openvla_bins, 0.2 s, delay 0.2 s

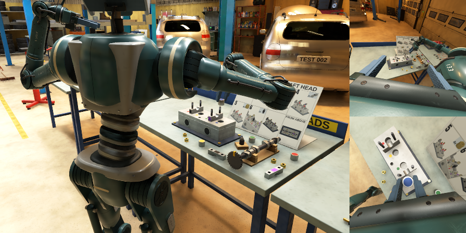R 219 -85 1231, -14 70 70, 95 -11 30, 28. L -329 -380 1094, 94 23 26, 17 34 -92, 110. Base. Camera 554, -1 -94 -35

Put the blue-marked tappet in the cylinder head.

130 147 137 128 128 128 41 128 128 128 128 128 128 255 128 128 128
